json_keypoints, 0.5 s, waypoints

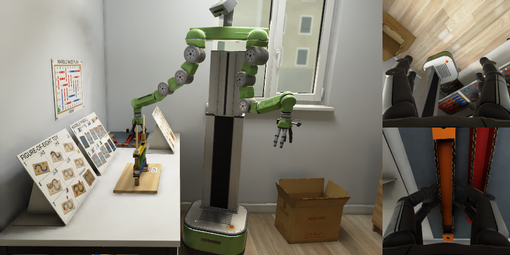R -55 -666 785, 0 5 -100, 23 -97 -5, 34, tips 18 -25 147, 18 25 146, -18 25 147, -18 -25 147. L 245 396 921, 0 0 -100, 91 -41 0, 126, tips 18 74 147, 18 -74 147, -18 -74 147, -18 74 147. Base. Camera 1919 273 1350, -94 -25 -22, -26 96 4
{"right": {"points": [-54.7, -672.2, 905.1, -61.2, -639.6, 786.7, -49.1, -691.8, 783.9], "thumb": [18.1, -25.0, 146.9], "index": [18.4, 24.7, 146.4], "middle": [-18.4, 24.7, 147.1], "ring": [-18.4, -25.3, 146.8]}, "left": {"points": [244.8, 395.9, 1041.2, 311.6, 366.5, 921.2, 178.1, 425.7, 921.2], "thumb": [18.4, 74.0, 146.6], "index": [18.4, -74.1, 146.5], "middle": [-18.4, -74.1, 146.5], "ring": [-18.4, 74.1, 146.5]}, "base": [0.0, 0.0, 0.000]}

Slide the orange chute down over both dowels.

{"right": {"points": [-54.7, -672.1, 905.0, -58.5, -651.1, 786.0, -51.8, -680.3, 784.4], "thumb": [18.1, -10.8, 143.1], "index": [18.4, 7.3, 141.6], "middle": [-18.4, 5.5, 141.3], "ring": [-18.4, -7.0, 141.9]}, "left": {"points": [245.0, 396.0, 1041.1, 311.8, 366.5, 921.1, 178.2, 425.8, 921.2]}}
